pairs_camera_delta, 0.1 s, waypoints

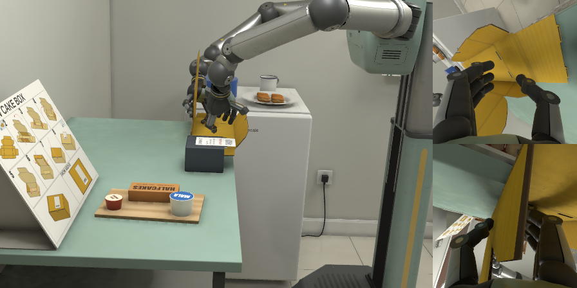R -62 -104 2079, 2 81 -59, 92 22 34, 39, tips 0 -29 145, 23 23 144, 0 28 147, -23 28 147. L 10 -68 1808, -1 58 82, -59 66 -47, 39, tips 0 30 145, 23 -27 147, 0 -27 147, -23 -27 147. Base. Camera 559, 4 -95 -30

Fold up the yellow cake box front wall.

R: position x=+9 y=+21 z=+7 rotation rx=+0.6 ry=+0.5 rz=-1.3 grip=-3 thumb thumb_x=+0 thumb_y=+4 thumb_z=+0 index index_x=+0 index_y=+46 index_z=+0 middle middle_x=+0 middle_y=+0 middle_z=+0 ring ring_x=+0 ring_y=+0 ring_z=+0 | L: position x=-1 y=+1 z=+1 rotation rx=+0.1 ry=-0.2 rz=-0.5 thumb thumb_x=+0 thumb_y=+0 thumb_z=+0 index index_x=+0 index_y=-1 index_z=+0 middle middle_x=+0 middle_y=-1 middle_z=+0 ring ring_x=+0 ring_y=-1 ring_z=+0 | base forward=+0 left=+0 turn_left=+0.0
